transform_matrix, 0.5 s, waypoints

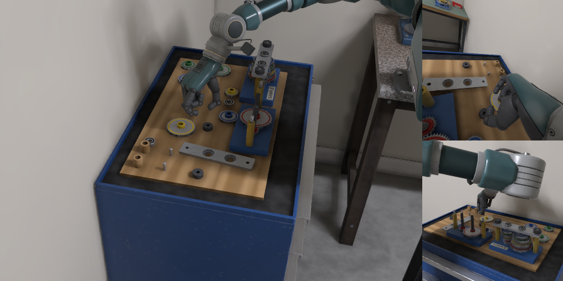R 549 -89 69, -15 14 -98, 67 74 1, 17, tips 17 24 106, 17 70 108, 6 43 74, -10 40 66, -21 39 60. Base. Camera 334 950 831, 14 -77 -62, -98 -21 3
matrix: -0.725 0.673 -0.145 0.549 0.658 0.739 0.141 -0.089 0.203 0.007 -0.979 0.069; gripper: 0.017; thumb: 0.017 0.024 0.106; index: 0.017 0.070 0.108; middle: 0.006 0.043 0.074; ring: -0.010 0.040 0.066; little: -0.021 0.039 0.060
base: 0.000 0.000 0.000

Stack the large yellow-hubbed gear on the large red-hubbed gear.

matrix: -0.704 0.697 -0.132 0.607 0.682 0.716 0.148 -0.089 0.197 0.014 -0.980 0.038; gripper: 0.018; middle: 0.006 0.043 0.073; little: -0.021 0.039 0.059
base: -0.001 -0.001 -0.001
